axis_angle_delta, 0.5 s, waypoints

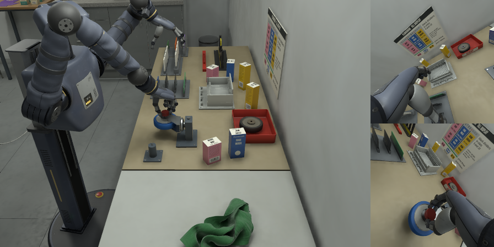R 427 30 115, -1 0 -100, 73 68 -1, 25, tips 15 26 124, 24 67 125, 5 67 125, -10 43 56, -22 42 51. L 387 271 304, 0 -1 -100, -93 -37 0, 96, tips 15 19 119, 21 -113 120, 4 -113 122, -13 -113 118, -28 -110 98. Base. Camera 776 -1053 801, -20 81 -55, 98 22 -3

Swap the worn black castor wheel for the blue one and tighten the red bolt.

right position: 0.2 0.0 0.0; rotation: 0.02 -0.06 -1.00 9.4; gripper: 1.1; thumb: 0.3 2.6 -0.9; index: -0.2 -1.4 -0.4; middle: 0.0 -1.3 -0.5; ring: 0.0 -0.1 0.0; little: 0.0 0.0 0.0
left position: 0.0 -0.2 0.0; thumb: 0.0 0.0 0.1; index: 0.0 0.0 0.0; middle: 0.0 0.1 0.0; ring: 0.0 0.0 0.0; little: 0.0 0.0 0.0
base: 0.0 0.0 0.0
